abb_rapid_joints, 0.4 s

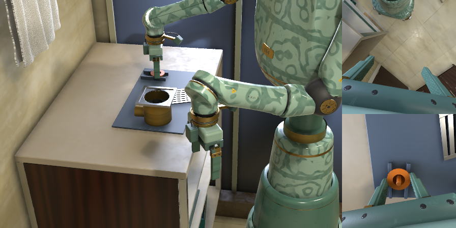R joints 1 33 16 56 57 -82 11, 267 -572 33, 0 0 -100, 33 94 0, 49. L joints 12 -4 -14 94 49 -134 64, 387 142 164, 0 0 -100, 0 100 0, 110. Torso joints 589. Base. Camera 837 1184 1048, -28 -79 -55, -93 36 -4
T_ROB_R: MoveAbsJ [0.8,33.0,15.8,55.6,57.3,-82.1,11.0], vmax, fine, tool0;
T_ROB_R: g_MoveTo 49.4;
T_ROB_L: MoveAbsJ [11.6,-3.9,-14.2,94.2,48.9,-134.4,64.3], vmax, fine, tool0;
T_ROB_L: g_MoveTo 110.0;
Set_torso [589.1];
Set_base [0.0,0.0,0.0];

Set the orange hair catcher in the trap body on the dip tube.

T_ROB_R: MoveAbsJ [-0.3,33.5,15.2,57.5,58.0,-82.3,7.2], vmax, fine, tool0;
T_ROB_R: g_MoveTo 39.4;
T_ROB_L: MoveAbsJ [11.5,-3.8,-14.1,94.4,49.0,-134.4,64.3], vmax, fine, tool0;
